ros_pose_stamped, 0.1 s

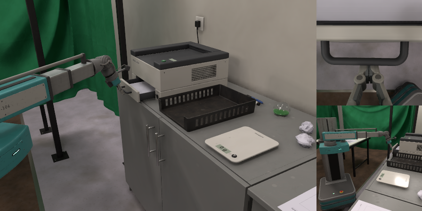R 241 758 31, 31 33 -89, 73 -69 -1, 0. Camera 865 -553 571, -29 87 -40, 95 30 -4
pose: {position: {x: 0.2414, y: 0.7584, z: 0.0313}, orientation: {x: -0.894, y: -0.385, z: -0.211, w: 0.094}}
gripper: {position: 0.0000}

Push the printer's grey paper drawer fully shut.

pose: {position: {x: 0.2770, y: 0.7912, z: 0.0315}, orientation: {x: -0.902, y: -0.365, z: -0.214, w: 0.089}}
gripper: {position: 0.0003}
